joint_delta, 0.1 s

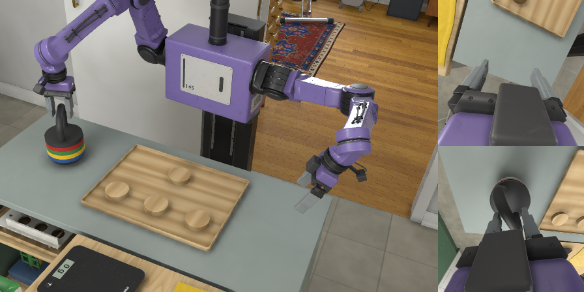R joints 157 -6 -14 92 35 -79 165, 519 -302 174, 0 0 -100, -37 93 0, 46. L joints 136 74 55 73 -16 -118 -35, 502 483 181, 12 -42 -90, -96 -26 0, 94. Torso joints 698. Base. Camera 1479 670 1040, -73 -33 -60, -45 89 6

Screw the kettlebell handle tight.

R513489488480527452501500 L500501500500500499499501 B500500500
